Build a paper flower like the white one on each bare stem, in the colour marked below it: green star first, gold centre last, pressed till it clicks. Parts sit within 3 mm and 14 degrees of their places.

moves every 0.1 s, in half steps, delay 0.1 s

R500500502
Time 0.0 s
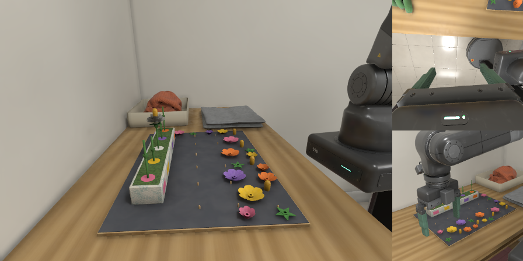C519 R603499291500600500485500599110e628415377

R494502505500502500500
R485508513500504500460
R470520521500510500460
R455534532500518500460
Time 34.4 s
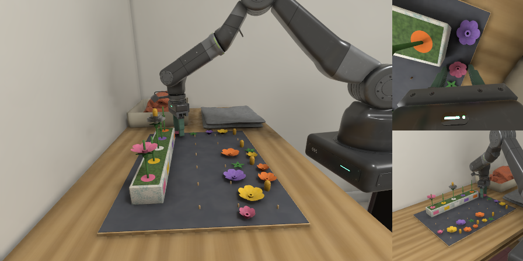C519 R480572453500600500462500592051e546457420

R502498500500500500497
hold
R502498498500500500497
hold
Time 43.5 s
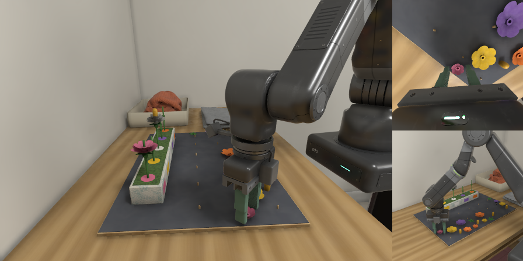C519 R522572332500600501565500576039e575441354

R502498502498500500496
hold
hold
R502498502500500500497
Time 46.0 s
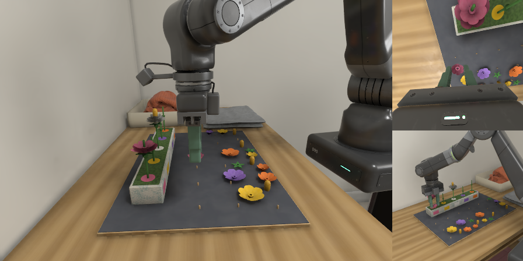C519 R496544342500600500504500600030e571437367

R444468523500462500500
R442470523500464500500
R442474525500464502500
R444478523500464502500
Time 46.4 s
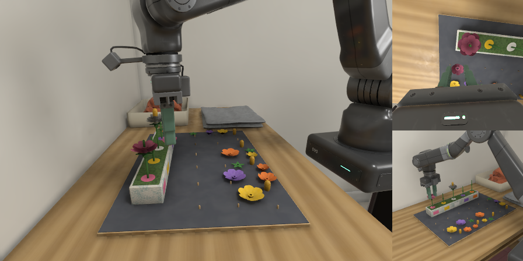C519 R483537347501600500475500597030e565441369

R452484520500468500500
R464492517500472500500
R477500512500480500500
R490504505500490502500
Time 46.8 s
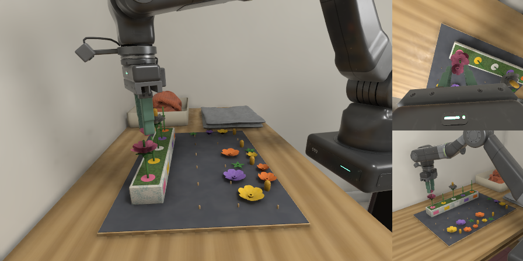C519 R472534352501600500452500588030e558447370

R496506502
R500506502
R502506502
hold
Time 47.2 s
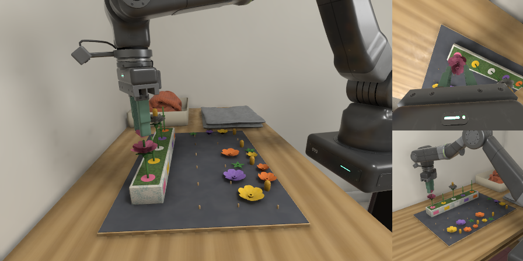C519 R470536352500600500448500586030e557448370

R502500500
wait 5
R502500502
R502504502
R502506500
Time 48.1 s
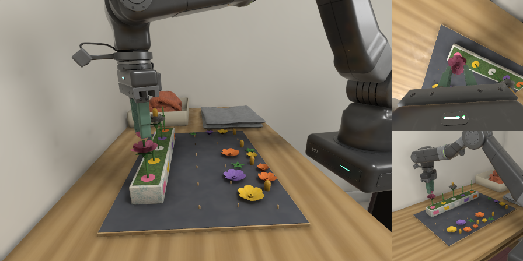C519 R470537352500600500448500586030e557448370

R502504500
R504504500
R502506502
R502512502
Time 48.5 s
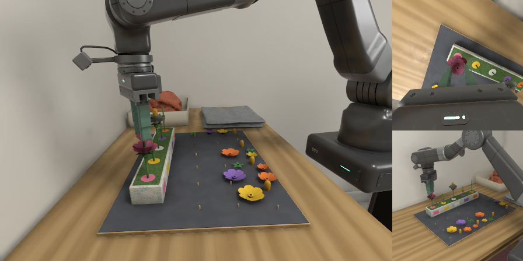C519 R470538352500600500448500586030e556449370

R502518502500500500509
R502514502
hold
hold
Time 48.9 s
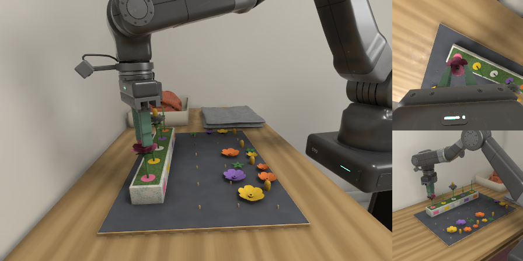C519 R470541352500600500448500586030e556450370

R502498500
hold
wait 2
R502484502
R506470503500498500484
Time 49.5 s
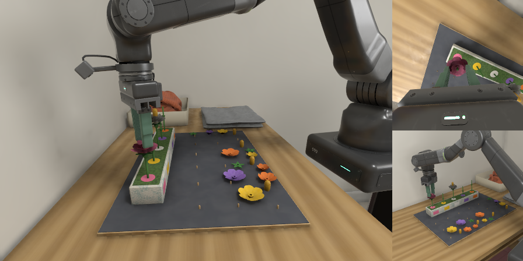C519 R470541352500600500448500586039e556450369

R528468502500496500500
R554474503500492500500
R580488503500490500500
R598506502500488500500
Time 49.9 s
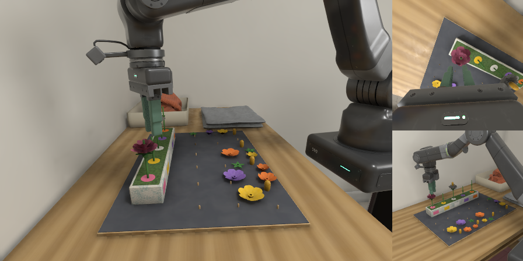C519 R478535353500600500445500583023e561444371

R606520503500486500500
R606526505500486500500
R604532505500486498500
R602536505500486498500
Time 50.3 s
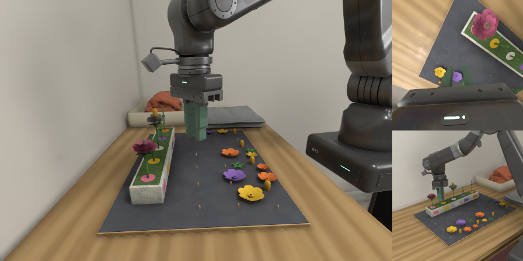C519 R501540353500600500437500577023e575432373

R600540503500486500500
R600544503500486500500
R598548504500486500500
R592552504500486500500
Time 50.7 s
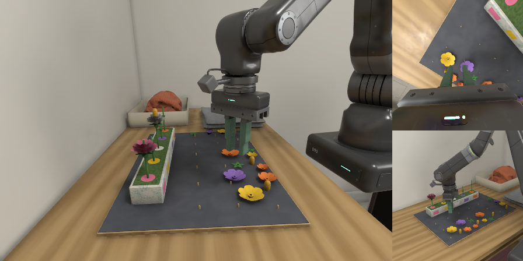C519 R523550353500600500428500570023e585427373

R582556503500486498500
R566556504500488498500
R538544503
R512526501
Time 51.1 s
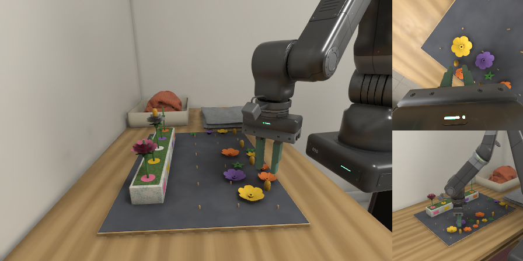C519 R539562354500600501422500563023e588426370

R500510500
R500502502
hold
hold
hold
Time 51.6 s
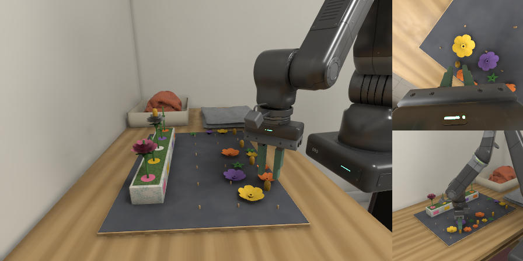C519 R539565354500600500422500563023e587428368

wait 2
R502516500
R500530500
R500532500
R502526502
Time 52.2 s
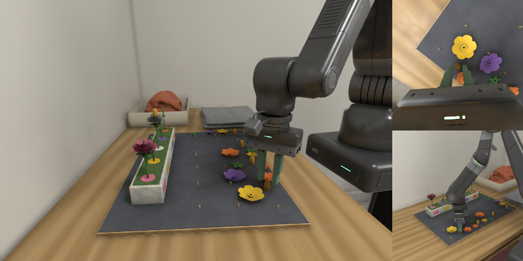C519 R539569354500600500422500563023e584430366

R502514502
hold
hold
R502500500498500500487
hold
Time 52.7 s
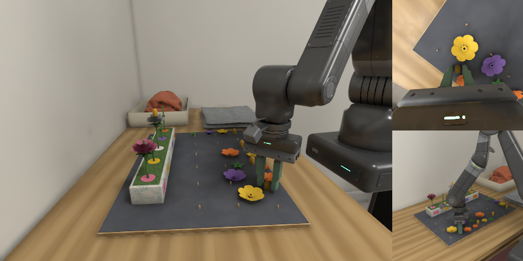C519 R539572354500600500422500563023e582432365

hold
hold
hold
hold
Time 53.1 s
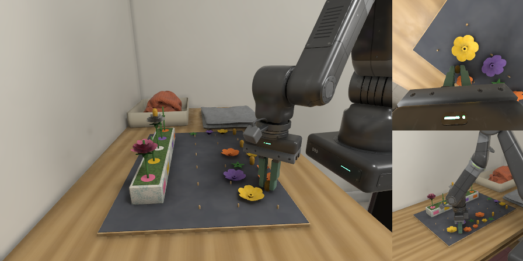C519 R539572354501600500422501563013e581432365

R500496502500498502496
R500484502
R498470502500502500500
R482452500500510500500
R462440501500520500500
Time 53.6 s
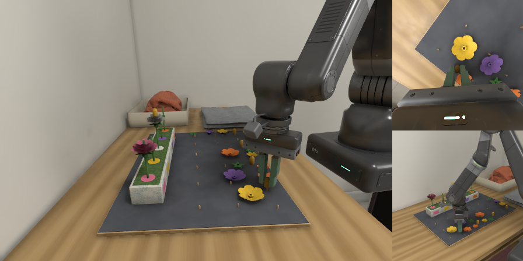C519 R539569354500600500422500563013e584430366

R438438499500528500500
R418442499500532500500
R410446498500532500500
R408450498500532500500
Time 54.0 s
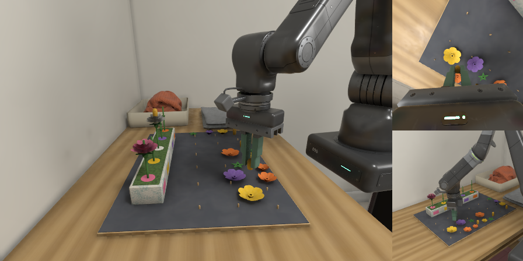C519 R526556353500600500436500577013e584428371

R406454498500534500500
R406456498500534500500
R406458500500532500500
R404460500500532502500
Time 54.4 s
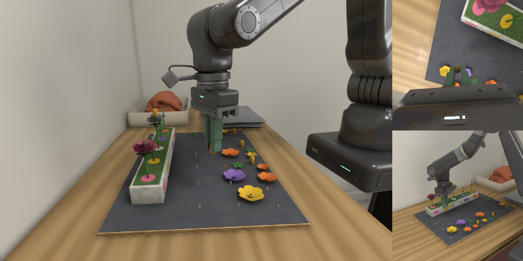C519 R505545353501600500457501590013e577432372

R402464498500534502500
R404466498500534502500
R412472498500530500500
R426478500500528500500
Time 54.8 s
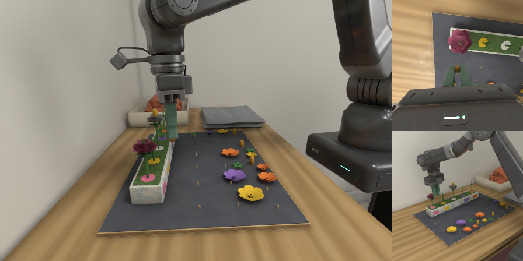C519 R483537352500600500482500598013e565440371

R450488500500520502500
R474498500500512502500
R490504501
R498506502
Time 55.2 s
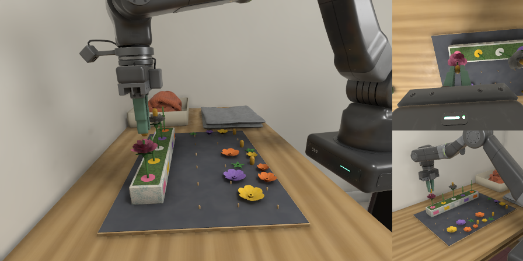C519 R471535352500600500497500600013e557447370

R502502500
R502500500
hold
hold
R502502502
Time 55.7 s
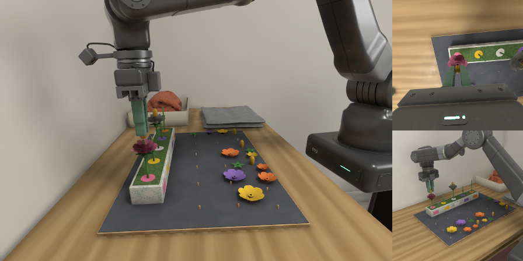C519 R470536352500600500498500600013e557448370

R504506500
R504508500
R502508500
R502510502
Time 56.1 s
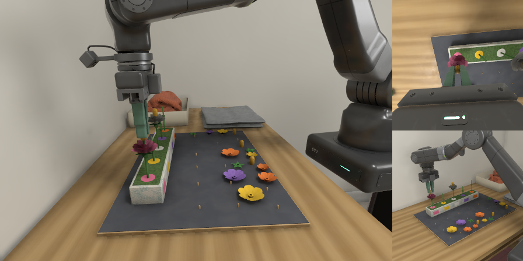C519 R470537352500600500498500600013e557448370

R502510502500500500510
hold
hold
hold
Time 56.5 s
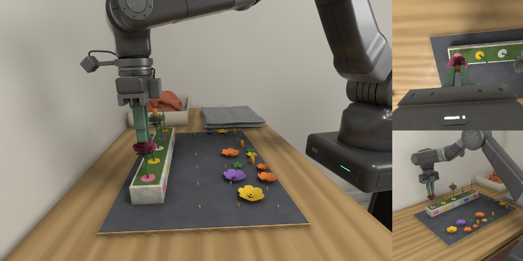C519 R470539352500600500498500600013e556449370

hold
hold
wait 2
R502490502
R502482502
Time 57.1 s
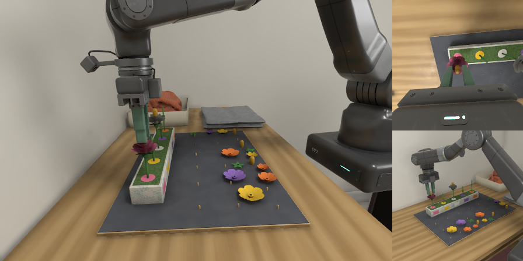C519 R470539352500600500498500600023e556449370

R502476500
R502476500
R502484502
R500492502
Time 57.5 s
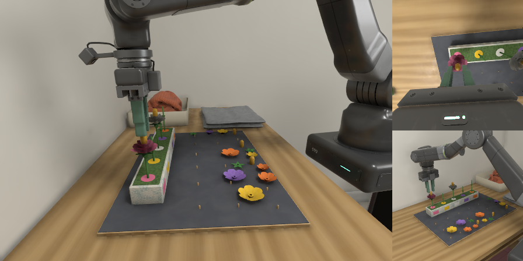C519 R470535352500600500498500600023e557448370

hold
R502498500500500500477
hold
hold
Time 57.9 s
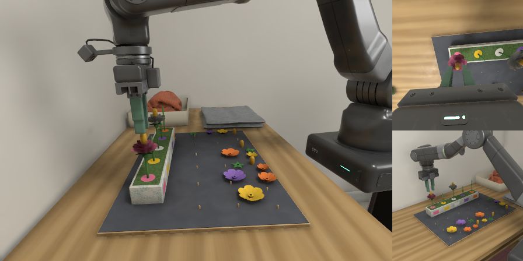C519 R470534352500600500498500600023e557448370

hold
hold
hold
R502502502
R502506502
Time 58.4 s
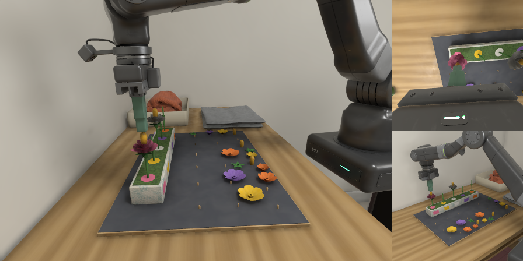C519 R470534352500600500498500600000e557448370

R502506502
hold
R502502500
hold
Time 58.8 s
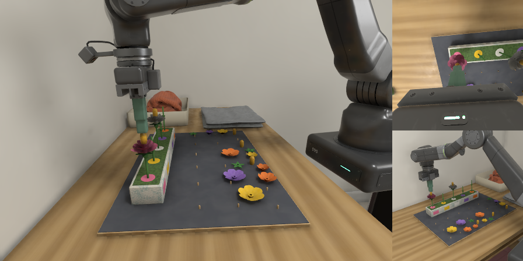C519 R470535352500600500498500600000e557448370

hold
R502510502
R502516502
R502522500
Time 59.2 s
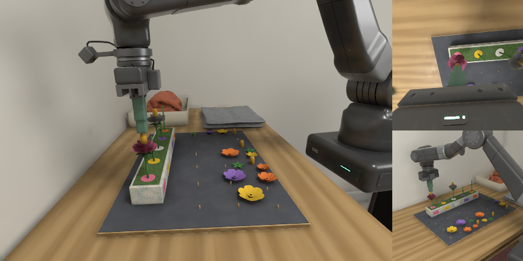C519 R470535352500600500498500600000e557448370

R502526500
R502530500
R502532502
hold
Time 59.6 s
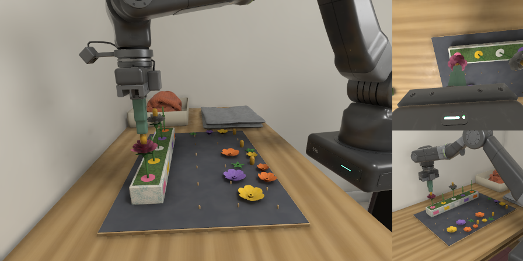C519 R470535352499600500498500600000e557448370

hold
R502514500
R502496500
R502482500
R508474503500500500540
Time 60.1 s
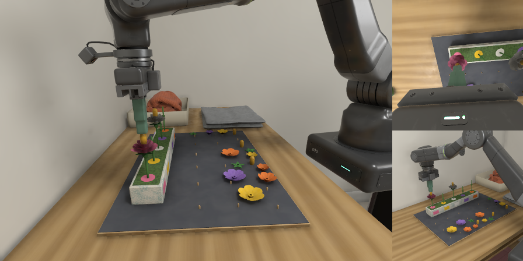C519 R470535352500600500498500600000e557448370

R527480508500496500540
R549496516500492500540
R570510528500488502537
R585522537500484500500
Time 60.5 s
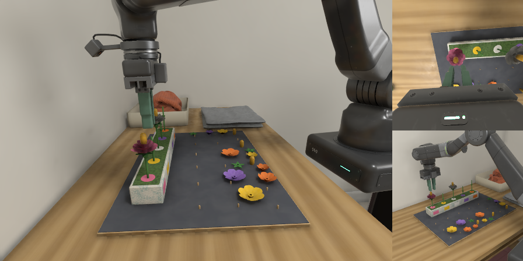C519 R475532354500600500495500600027e561443372

R591530544500482500500
R590536548500482500500
R588540550500484500500
R586544552500484500500
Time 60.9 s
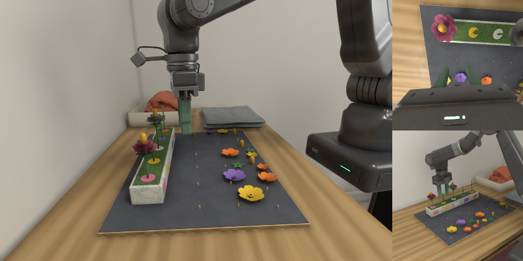C519 R494539363500600500482500598043e573433377

R584548551500482498500
R582550549500482498500
R580554547500482500500
R576558547500482500500
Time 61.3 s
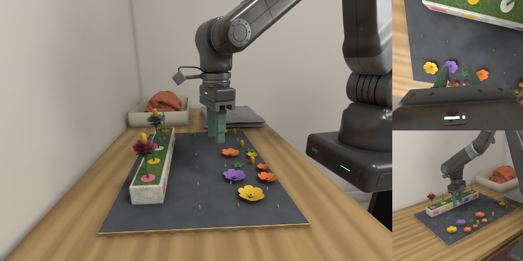C519 R513550374500600500469500595043e580427381

R565560542502484500500
R551560533502486500500
R531546517500490500500
R509528507
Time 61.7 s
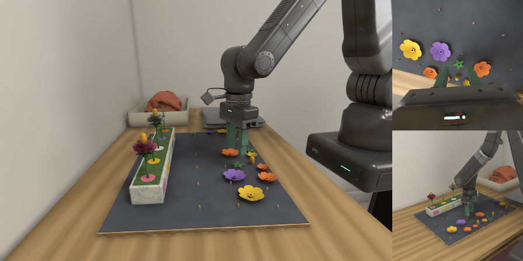C519 R527563382500600500457500590043e579428383

R502512502
hold
hold
hold
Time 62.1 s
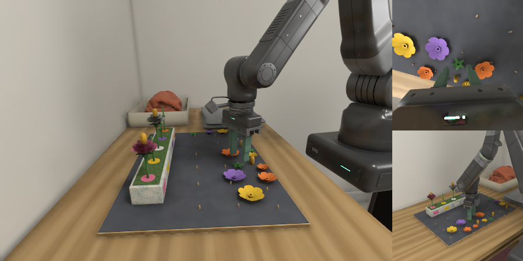C519 R528567383500600500456500590043e577429382

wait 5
R500514498
R500530498
R500534500
R502526500
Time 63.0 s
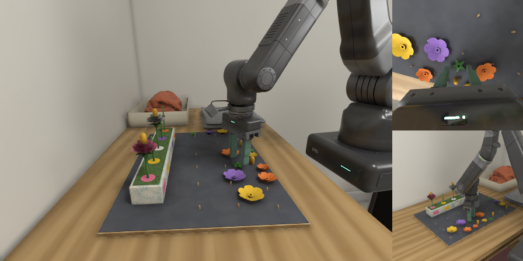C519 R528570383500600500456500590043e574431381

R502514500
hold
hold
R502498500500498500497
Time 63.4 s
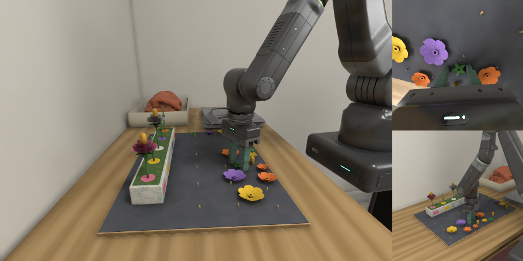C519 R528574383500600500456500590043e571433380

hold
R502500500500500500500
hold
R502498502500500500497
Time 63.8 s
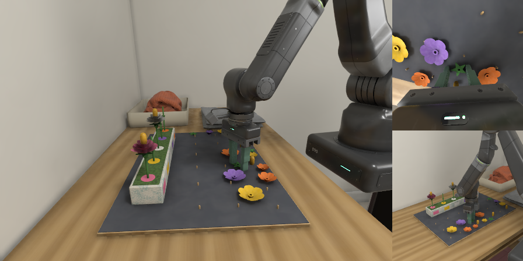C519 R528574383500600500455500589040e571433380

hold
R502498500500500500497
hold
R502496500
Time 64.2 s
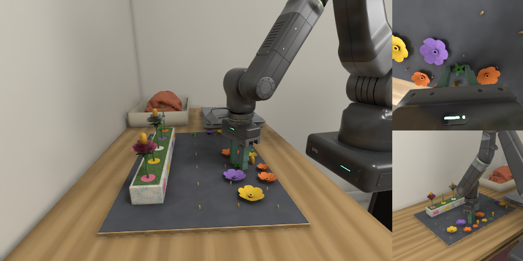C519 R528574383500600500455500589035e571433380

R502484500
R498470500500502500500
R480450496500506500500
R459434492500512500500
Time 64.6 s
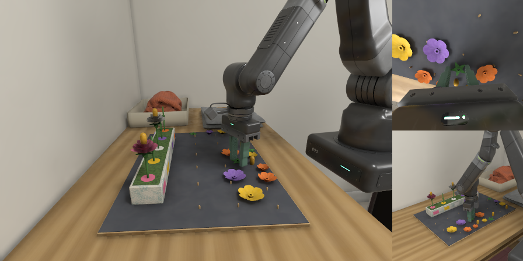C519 R527569383500600500456500590035e573431381

R437430488500518500500
R421434485500520500500
R411438482500520500500
R409442482500520500500
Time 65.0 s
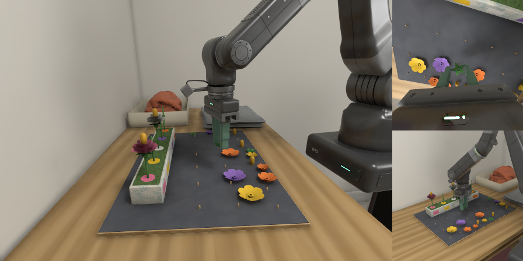C519 R512554380500600500469500595035e577429383

R409446482500520500500
R407450482500520502500
R405452482500520502500
R403456482500520500500
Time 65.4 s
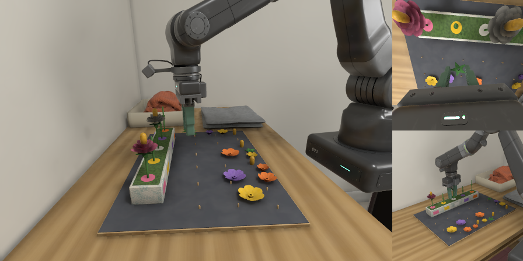C519 R491543376500600500484500599035e570433382

R401462481500520500500
R409470482500518502500
R445484489500510502500
R482494496
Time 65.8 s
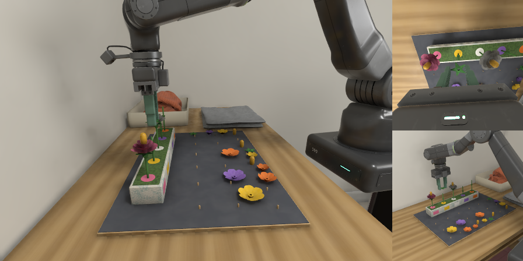C519 R471536372500600500498500600035e558443380

hold
hold
hold
hold
hold
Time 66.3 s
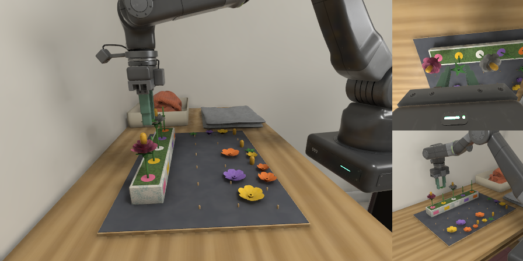C519 R470535372500600500498500600035e557445379

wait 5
R502518502
R503536506
R503538506
R502530502
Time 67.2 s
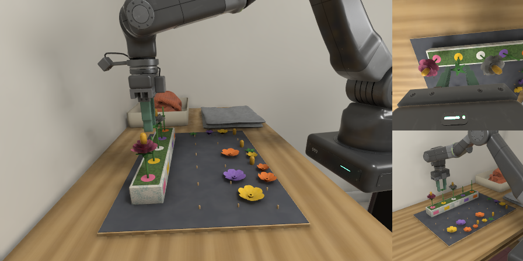C519 R470541372500600500498500600035e556446379

R502518500
hold
hold
R502500500
R502504500
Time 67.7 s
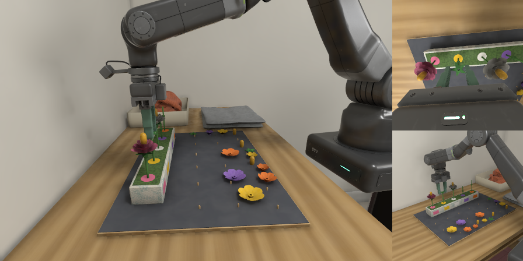C519 R470544372500600500498500600035e554447379

R502506500
R502504500
R502502500
R502504500
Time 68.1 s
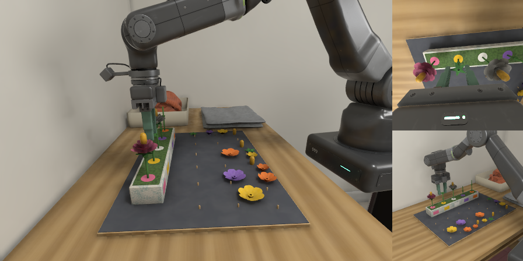C519 R470545372500600500498500600035e554448379

R502514500
R502526500
R502532502
R502532502500500500508
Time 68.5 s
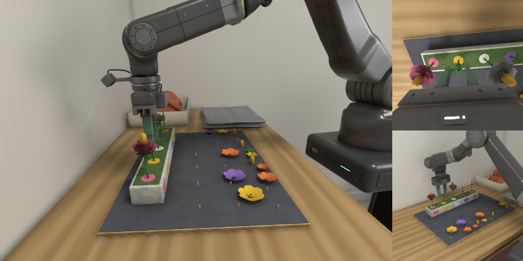C519 R470549372500600500498500600035e553449378

R502520500
hold
hold
hold
